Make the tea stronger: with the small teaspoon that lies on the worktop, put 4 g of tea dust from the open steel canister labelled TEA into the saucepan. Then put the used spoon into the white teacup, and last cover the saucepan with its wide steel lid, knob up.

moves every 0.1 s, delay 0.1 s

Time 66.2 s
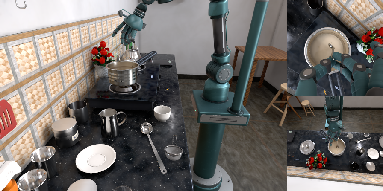C525 R476547512452588497449475582000t500493643i535577645m512503646r488500645l465578645

hold
hold
hold
hold
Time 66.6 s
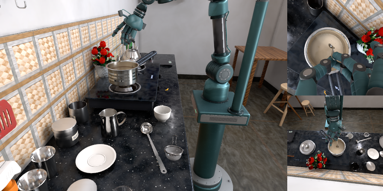C525 R476547512452588497449475582000t500493643i535577645m512503646r488500645l465578645

hold
hold
hold
hold
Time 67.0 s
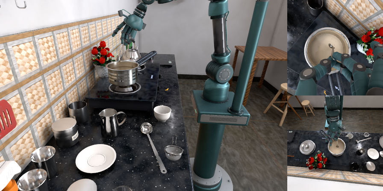C525 R476547512452588497449475582000t500493643i535577645m512503646r488500645l465578645

hold
hold
hold
hold
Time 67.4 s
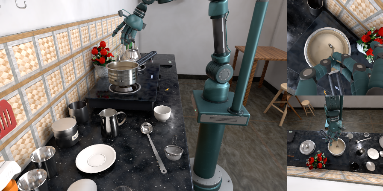C525 R476547512452588497449475582000t500493643i535577645m512503646r488500645l465578645

hold
hold
hold
hold
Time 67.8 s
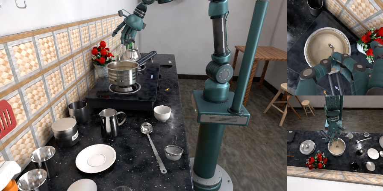C525 R476547512452588497449475582000t500493643i535577645m512503646r488500645l465578645

hold
hold
hold
hold
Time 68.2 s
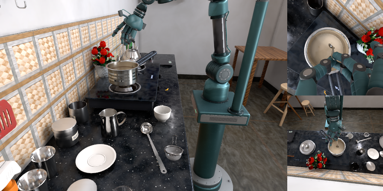C525 R476547512452588497449475582000t500493643i535577645m512503646r488500645l465578645

hold
hold
hold
hold
